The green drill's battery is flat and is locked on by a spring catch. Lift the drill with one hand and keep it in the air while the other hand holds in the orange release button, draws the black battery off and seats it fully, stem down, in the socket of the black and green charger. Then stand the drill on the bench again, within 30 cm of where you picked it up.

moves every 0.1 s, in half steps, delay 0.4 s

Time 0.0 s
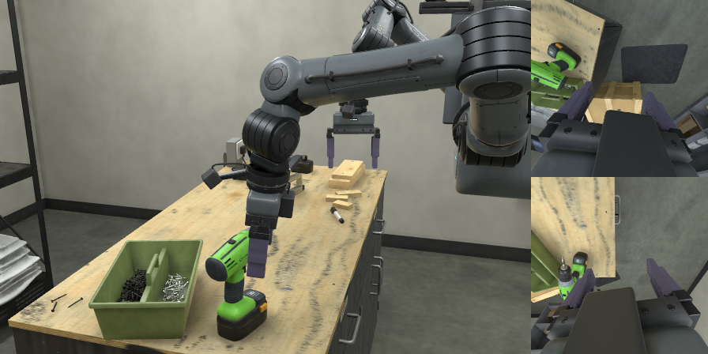C516 R553587564501600492599498490094e582498637 L497595455491599512489510401094e572510420

hold
R498502499497500500500 L499502502502498497500
R500506497493498500500 L495506504505494493500
R498510496487496501500 L491508506507492487500
R497512493484496501500 L488510506510488483500
R496514492480496500500 L487514508514484478500
R495516489477494501500 L489514509515482476500
R494518491476494503500 L489512512517482476500
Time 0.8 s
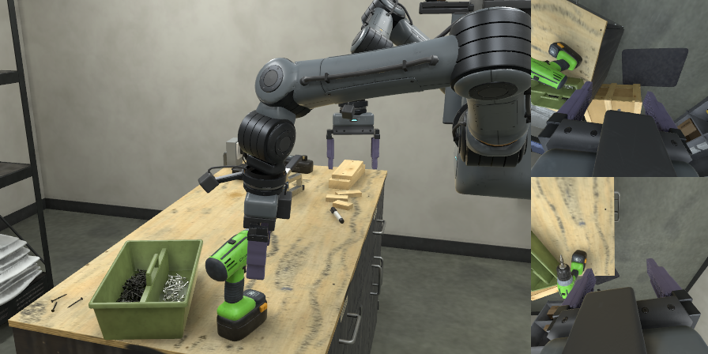C516 R552588563501599488600498491094e582499638 L496596456494599514492513401094e570511420

R497518490474494501500 L491512513517480476500
R497516490474494501500 L492512511516480474500
R495516489474494501500 L493510513516480474500
R495516489474494501500 L495508511515478476500
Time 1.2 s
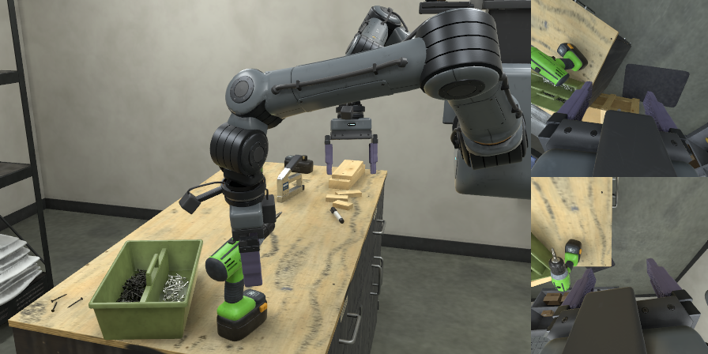C516 R551591561501596473600498495094e582506646 L494599458509597524508524403094e562511425

R497514490473494503500 L496506512515478476500
R497514490472494502500 L496506512515478476500
R497514490472494502500 L498506513515478476500
R495514489473494503500 L499504512515476476500
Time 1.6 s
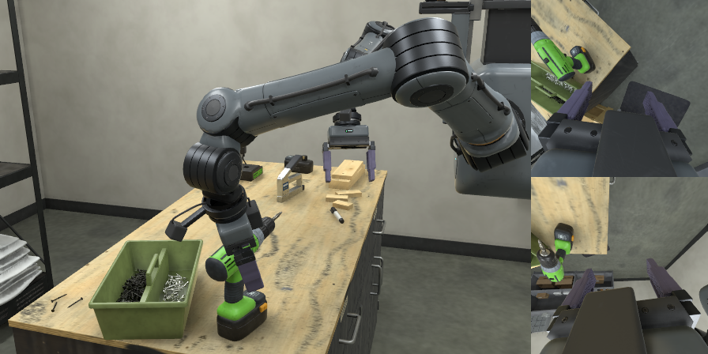C516 R551595559502589455600498500094e583516656 L492601461522590539528532410094e553514430

R498514489472496502500 L501504513515476476500
R498514489469496502500e518550530 L502504514512476477500
R497514490469494502500 L502502514512474477500
R497512490469494502500 L505502513512474477500
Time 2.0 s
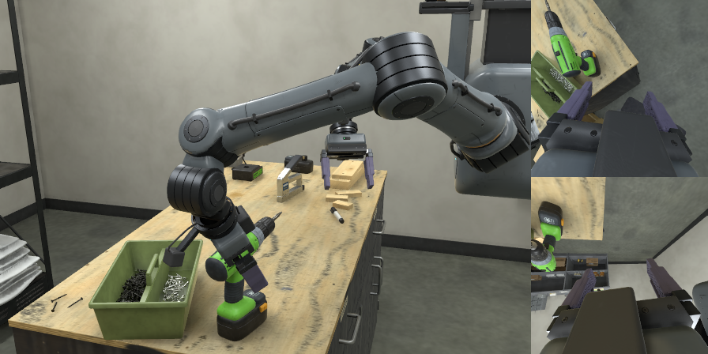C516 R550598557503578437600501506094e585528665 L491603463530580553549534420094e547518433

R499512487468494504500 L505500513511474478500
R499512487468494504500 L507500515510472480500
R498512489466494503500 L510502514510470480500
R498512489463496503500 L510502514507472480500
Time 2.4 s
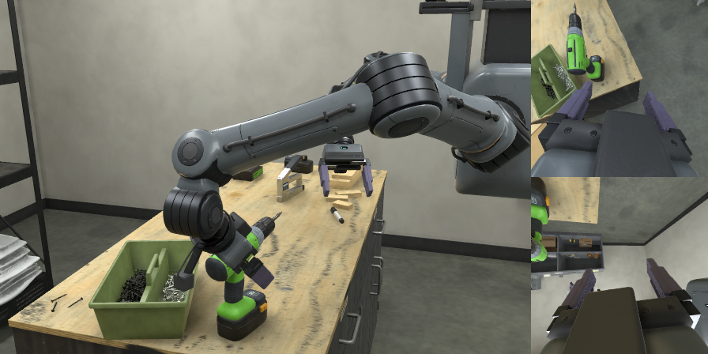C516 R549601554505561421599504509094e588539671 L492603466532568566570530435094e545524431

R498512489463496503500 L511502515506472482500
R497510490465496504500 L510500517504472483500
R500510490464496506500 L513500517502472484500
R500508490462496505500 L514502515498472486500
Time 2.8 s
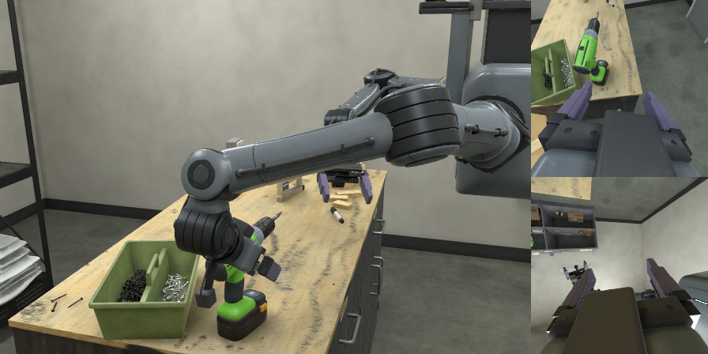C516 R549604552507540408599510512094e591552674 L494604470526558577586522454094e550533423

R500508490463498503500 L515504513497474488500
R500506490463498503500 L516504516495474489500
R501506491463498503500 L514504518491474491500
R502506494466500503500 L514506515489476492500
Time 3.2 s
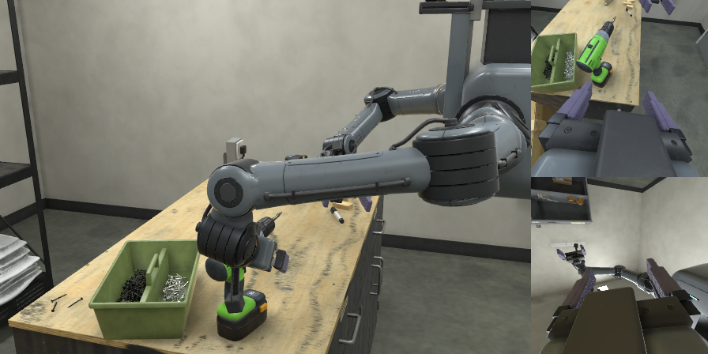C516 R549606550509513401598517511094e593566674 L496604473516554583596510474094e560544414

R502504494470500503500 L513506512489480495500
R499502494475500504500 L510506510491484496500
R501502496480500503500 L507506507492488497500
R500502497489500502500 L504504505494492498500
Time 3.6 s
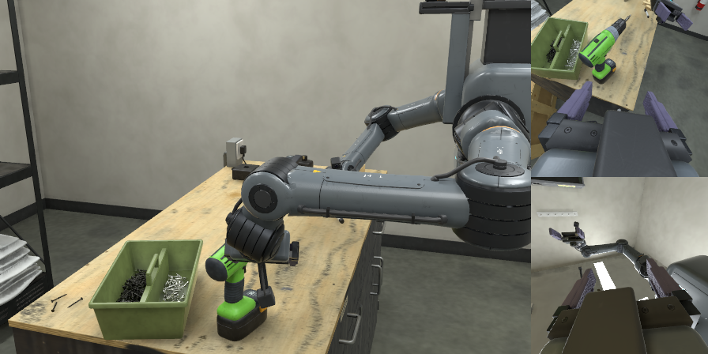C516 R549607548511485402597522508094e593581670 L499605477504558582600502494094e572555408

R501500498496500499500
hold
hold
hold
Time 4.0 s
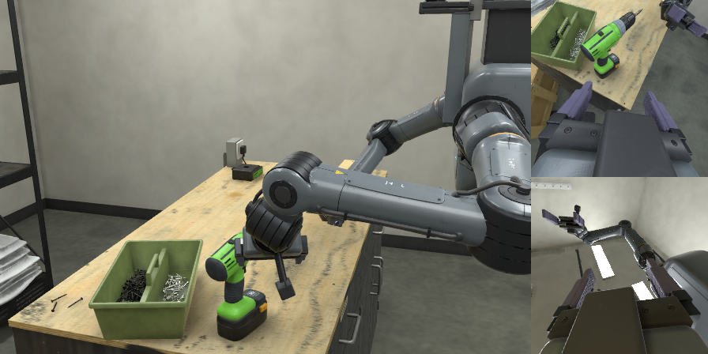C516 R549608547512469406597526504094e594591665 L502606479496563577600499506094e577562407

B499502497
B497506489
B494513478
B491519467
B489525457
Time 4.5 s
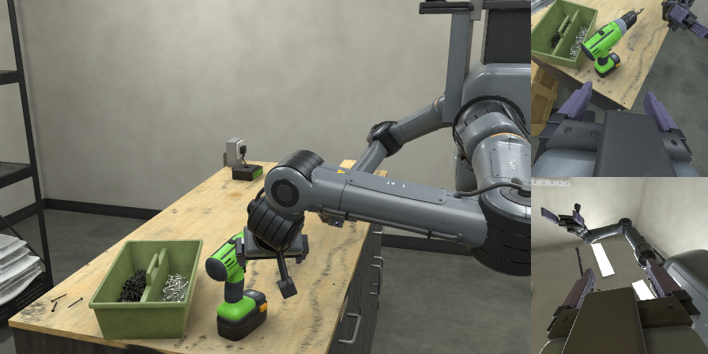C516 R549608546511468406597525503094e595592664 L501606479496564577600499506094e578563407

B487531448
B485536441
B484539435
B483542429
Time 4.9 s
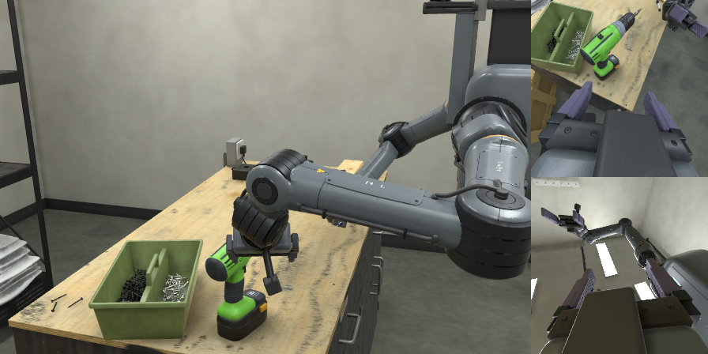C516 R550608546504468405597525496094e603592661 L498606483502564577600499498094e570563405

B483544425
B482545423
B482545424
B482545425
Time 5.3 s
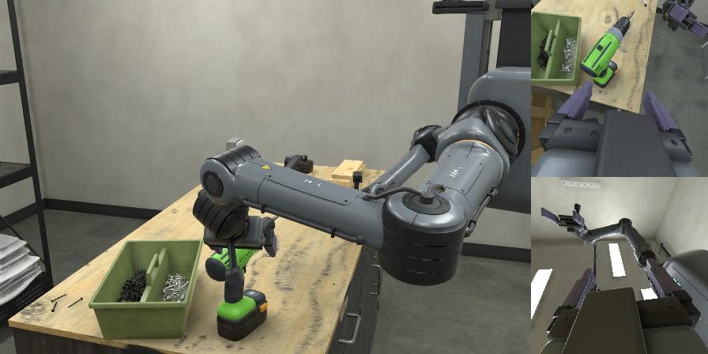C516 R553608543486468406594525477094e625592647 L489606491517564575598498479094e547563401

B483544427
B484541431
B485537437
B486532444
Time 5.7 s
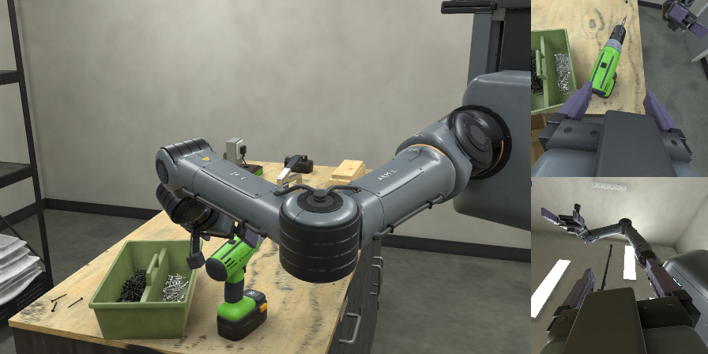C516 R556608540464468412586525456094e650592624 L482606504534564569590498457094e516563404

B488527453
B491522462
B493517472
B495510483
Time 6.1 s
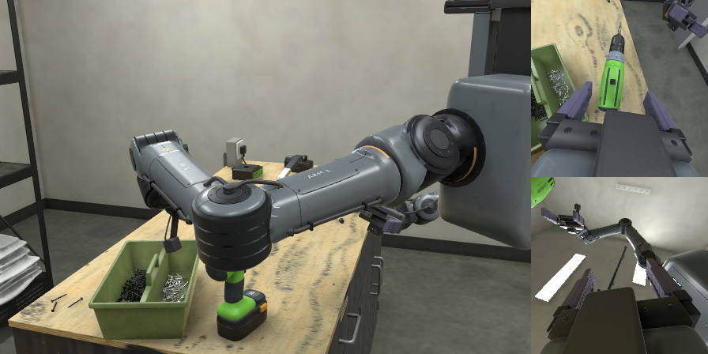C516 R557608536447468422575525439094e668592598 L477606517548564560579498439094e489563412

B498504493
hold
hold
hold
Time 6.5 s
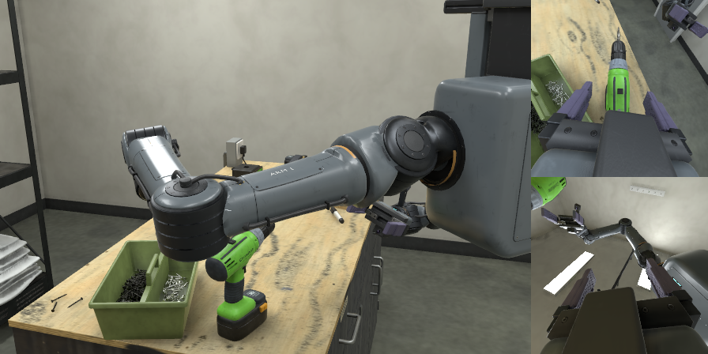C516 R557608535439468427568525432094e675592582 L476606524554564555573498431094e475563419

hold
hold
R498500499497500505500 L503502502496496502500
R498500499493500510500 L506504502495494504500
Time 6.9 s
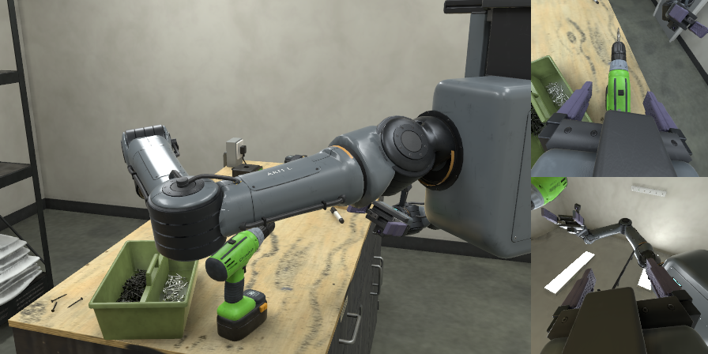C516 R558608535438468428568525431094e675592580 L476606524554564555572499431094e474563420

R498500496491500513500 L509508501493492507500
R498500496487502518500 L513512502489488509500
R499500494485502521500 L515514506486484512500
R497498493484502523500 L514516508484484516500
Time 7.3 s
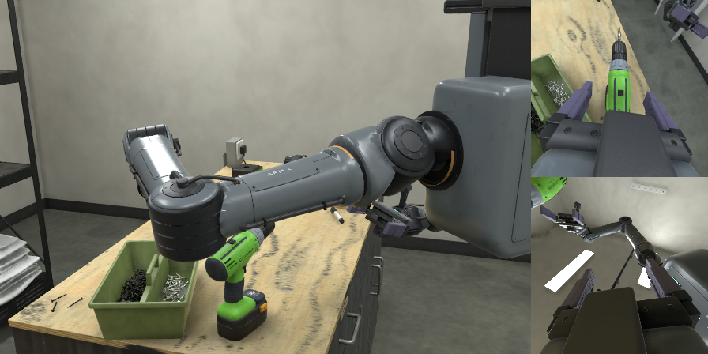C516 R558608535439465429567526430094e675593580 L476607525552565555573498432094e474563419

R497498493485502521500 L511516508487488515500
R499498494486502520500 L511516508490494510500
R501498496488502513500 L510514507
R500498497491502509500 L507510507
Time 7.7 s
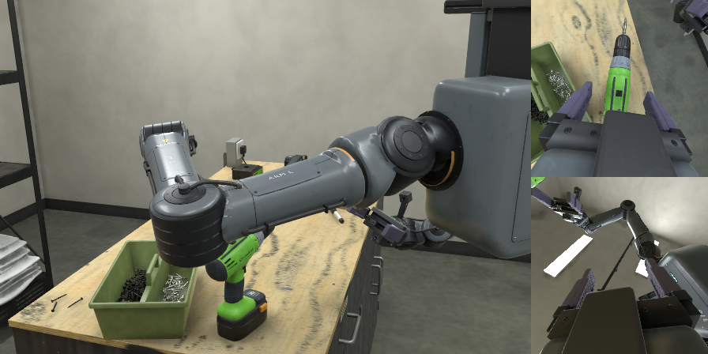C516 R557608534444450433563528427094e672602575 L479609526541574553580498440094e475565419

R500498500495502507500 L504504505500500500500
L502502501
hold
hold
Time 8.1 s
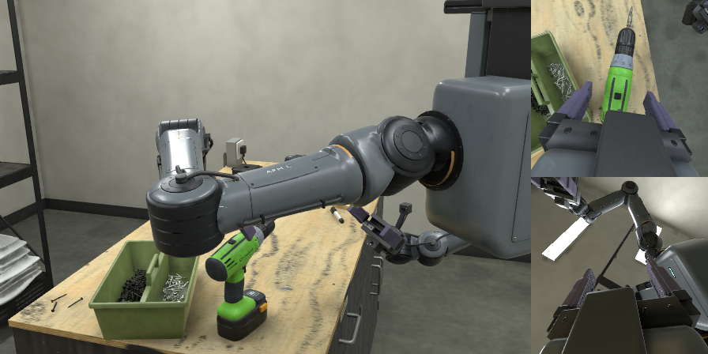C516 R557607532450437440558528423094e669611567 L481613527534580550582500443094e473562420

L507518510
L516536522
L522548531
L523552534
L519548531
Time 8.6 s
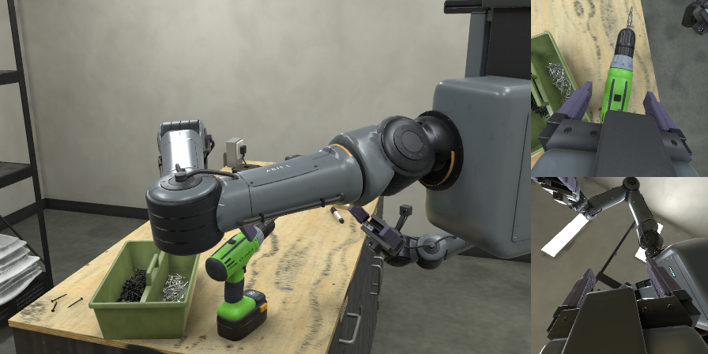C516 R557607533451436441557528423094e668613565 L482613528534580550582500443094e473561421

L517538524
L512528518
L508518513
L504510505
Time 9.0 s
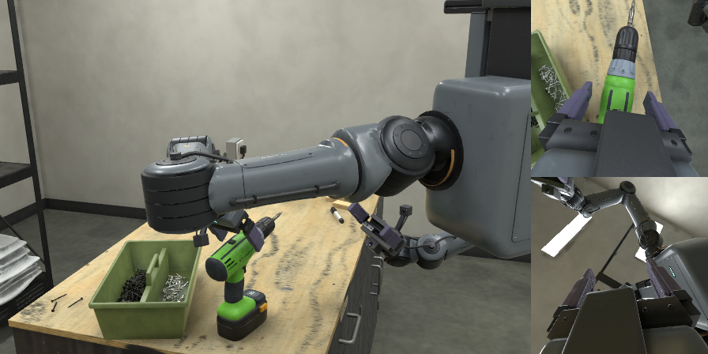C516 R557607533451436441557528423094e668613565 L486622533535580549582500443094e470555426

hold
L500500500
L500498500500500500460
L500498500500500500460
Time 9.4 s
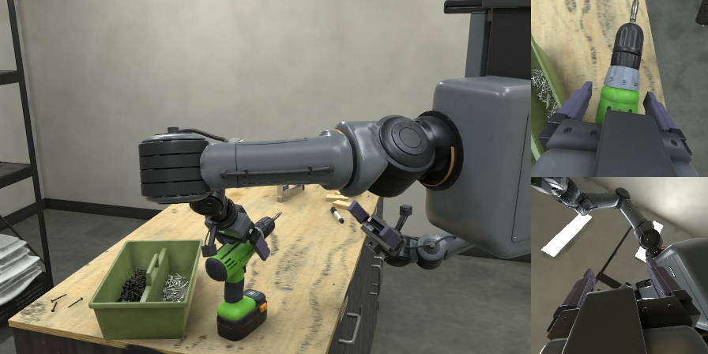C516 R557607533451436441557528423094e668613565 L489629538534580549582500443094e468549432

L500500500500500500460
L500500500500500500460
L500500500500500500460
L500500500500500500460
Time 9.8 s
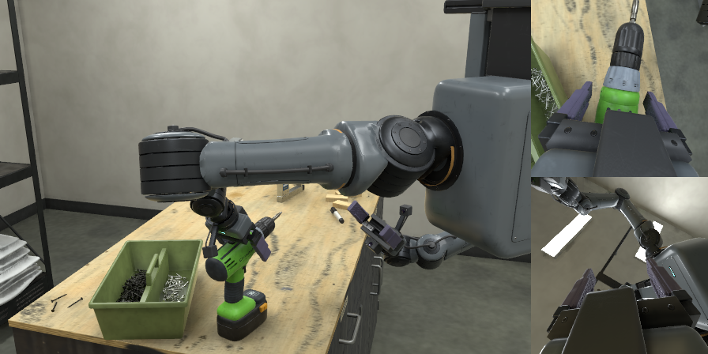C516 R557607533451436441557528423094e668613565 L489630538534580550582500443094e468549433

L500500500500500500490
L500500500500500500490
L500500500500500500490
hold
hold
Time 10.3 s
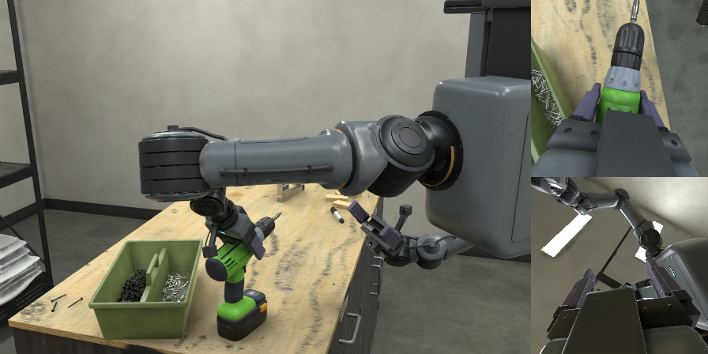C516 R557607533451436441557528423094e668613565 L489630538534580550582500443065e468549433

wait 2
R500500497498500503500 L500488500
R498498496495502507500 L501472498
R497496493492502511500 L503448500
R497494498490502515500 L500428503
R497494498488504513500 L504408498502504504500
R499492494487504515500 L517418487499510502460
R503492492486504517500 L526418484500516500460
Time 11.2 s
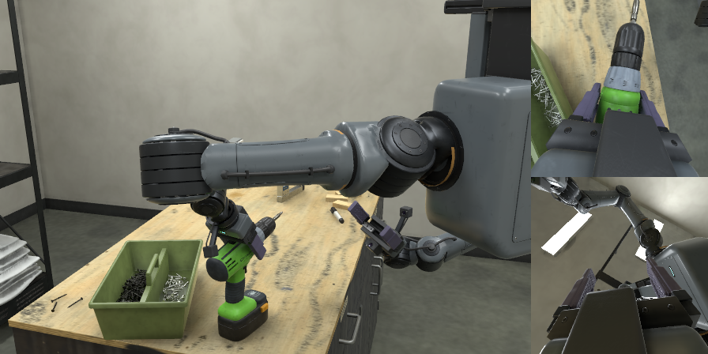C516 R557607532452434442556528422094e667615564 L490629538535580549582499443065e468550432

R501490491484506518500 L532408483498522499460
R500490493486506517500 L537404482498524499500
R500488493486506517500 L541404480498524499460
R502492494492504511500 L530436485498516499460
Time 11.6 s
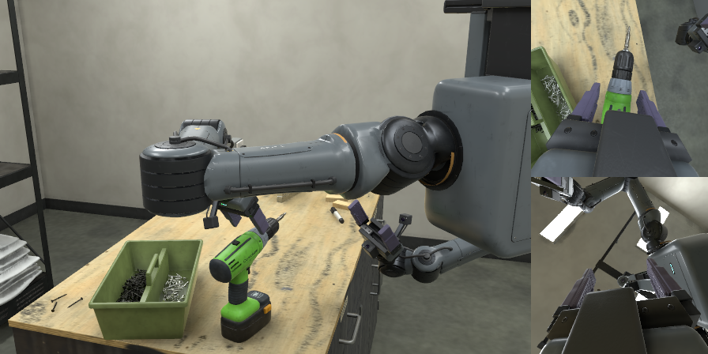C516 R557606531459424450551527418094e664621555 L492612537535580549581501441068e470551428

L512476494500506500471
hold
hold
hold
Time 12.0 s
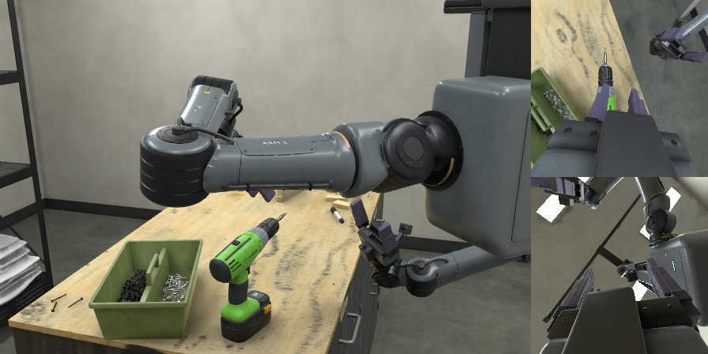C516 R557603529468414460544524413094e660628544 L500591533543580542569501428029e469546429

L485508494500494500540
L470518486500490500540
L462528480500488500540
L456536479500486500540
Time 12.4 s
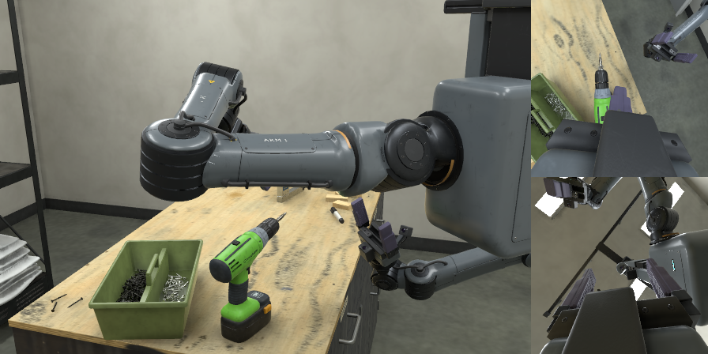C516 R557603529469413461543524413094e659629543 L501588532544580541568501426000e469545429

L452548478500484500540
L452558478500484500540
L460564484498484499540e516538474
L471564492498486499540e512520479
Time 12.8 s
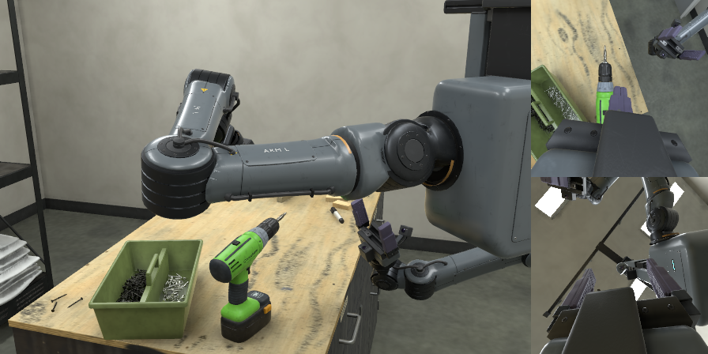C516 R557603529469413461543524413094e659629543 L496592529541580544572501431006e470552426

L486554502499492502530
L499540509
L501520508
hold
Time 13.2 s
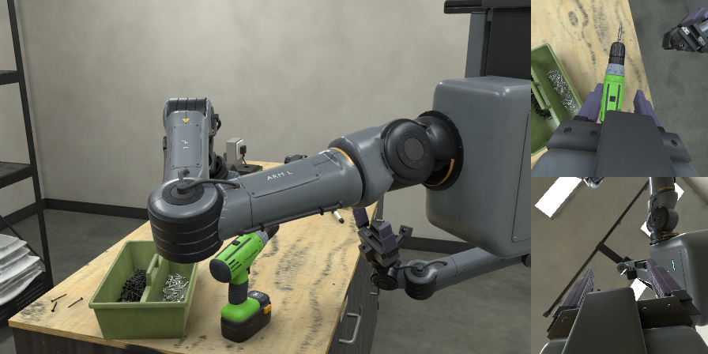C516 R557603529469413461543524413094e659629543 L486604525537579549580500440064e473564421

hold
hold
L509518511
L518536523
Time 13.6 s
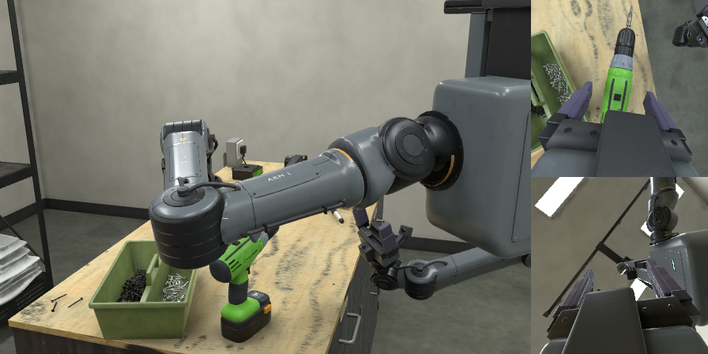C516 R557603529469413461543524413094e659629543 L484613526535580549582500443094e474566420

L522548531
L524554535
L521548530
L515538523
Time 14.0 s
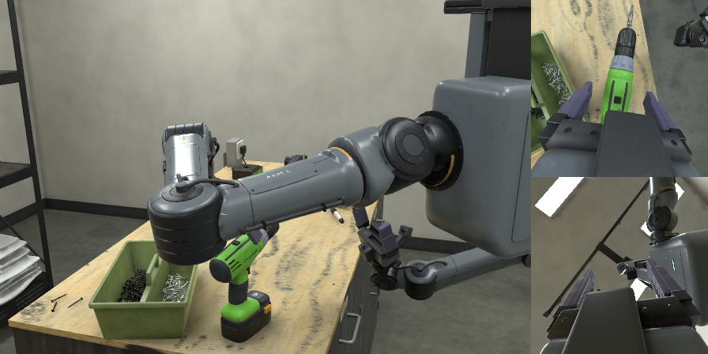C516 R557603529469413461543524413094e659629543 L485616528534580549582500443094e474565420

L513528517
L509520511
L505510506
hold
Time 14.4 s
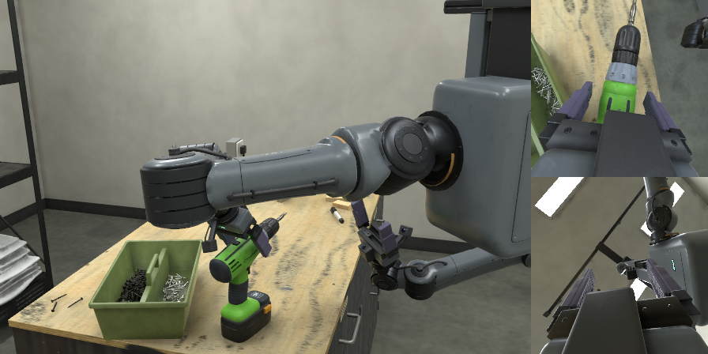C516 R557603529469413461543524413094e659629543 L490626535534580549582500443094e470555426

L500500500
L500500500500500500460
L500500500500500500460
L500500500500500500460
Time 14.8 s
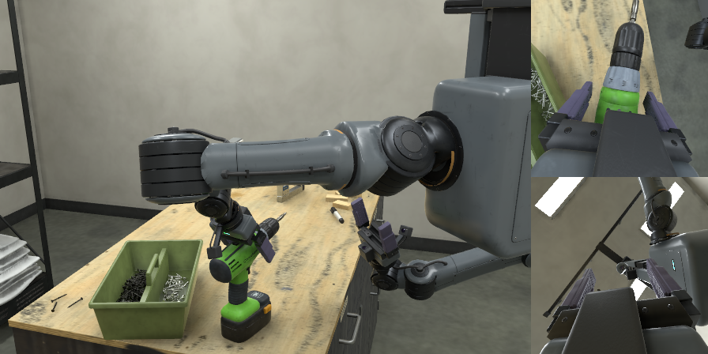C516 R557603529469413461543524413094e659629543 L492630537534580549582500443094e469549431

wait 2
L500500500500500500460
L500500500500500500460
L500500500500500500490
L501500498500500500490
L501500498500500500490
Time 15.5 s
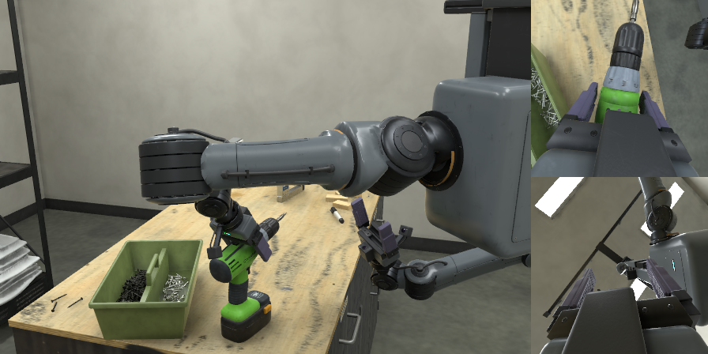C516 R557603529469413461543524413094e659629543 L492630537534580549582500443068e469549431

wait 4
R501500498499500502500 L500488500
R501500496497502505500 L501474498
R499498494495502507500 L502452501
R496496495494502508500 L499434502502502501500
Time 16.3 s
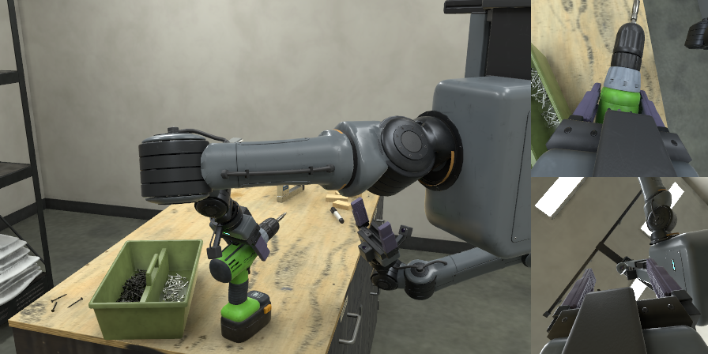C516 R557603529469413461543524413094e659629543 L492630537534580549582500443065e469549431

R498496496493502510500 L500414497503504502500
R499496494493502510500 L506404492502508501500
R499494492490502510500 L513400489502514501500
R498492496490504510500 L518398486503520502500
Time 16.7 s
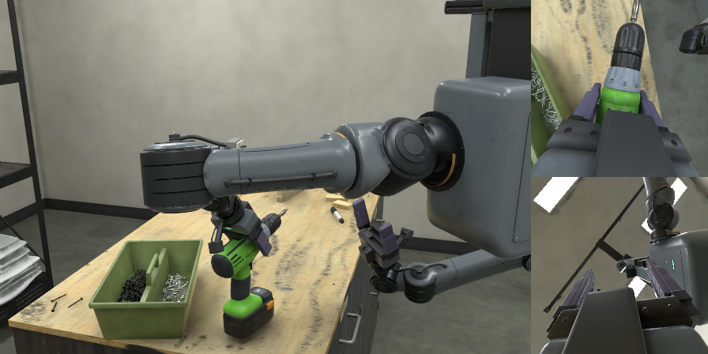C516 R558603528472411464541523412094e658630541 L493625536535580549582499443065e469551429

R499492494492504511500 L523396485503522502500
R499490494493504510500 L526398484502522501500
R497490493491504509500 L529398484503522502500
R499490494491504509500 L533398482503520502500
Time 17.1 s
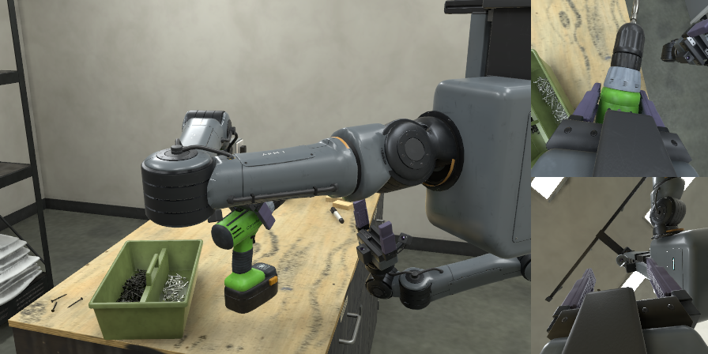C516 R558602527478407471538520409094e655632534 L496607533539580546577499436065e470554427

R500490493493504507500 L537400480502520501500
R500488493493504507500 L540402482502520501500
R499486494493506507500 L544404483503520502500e503454510
R500486493493506507500 L547406482503520502500e505452511
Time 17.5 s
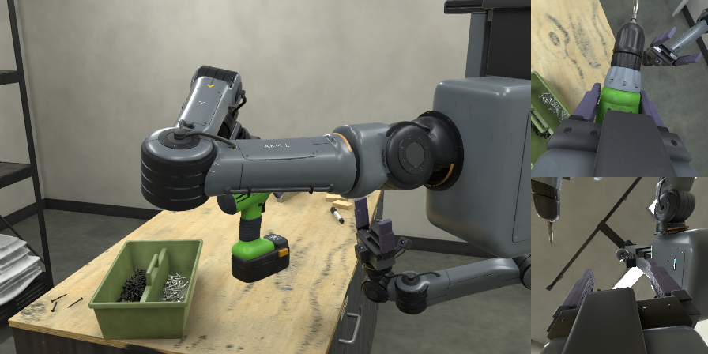C516 R558600525484404477533517407094e652634527 L503587529546580539565499424065e470548428

R502486494493504507500 L552410483502520501500e509444509
R502486494493504507500 L555410485502520501500e511440508
R500484493493506507500 L559416486500520503500e514438508
R500482493493506507500 L565418488502520504500
